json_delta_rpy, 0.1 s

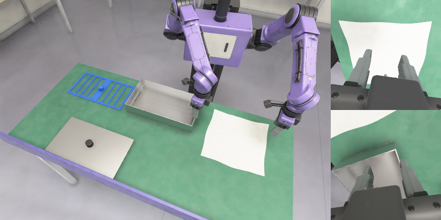R 537 -42 178, -1 -1 -100, 94 -33 0, 50. L 564 301 182, 0 0 -100, 94 -33 0, 50. Base. Camera 1104 -80 923, -58 -12 -81, -20 98 1

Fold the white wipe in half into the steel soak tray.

{"right": {"position": {"x": -3.6, "y": 19.6, "z": -7.0}, "rotation": {"roll": 0.2, "pitch": -0.4, "yaw": 2.1}}, "left": {"position": {"x": 0.5, "y": 2.7, "z": -7.7}, "rotation": {"roll": 0.0, "pitch": -0.1, "yaw": 2.2}}}
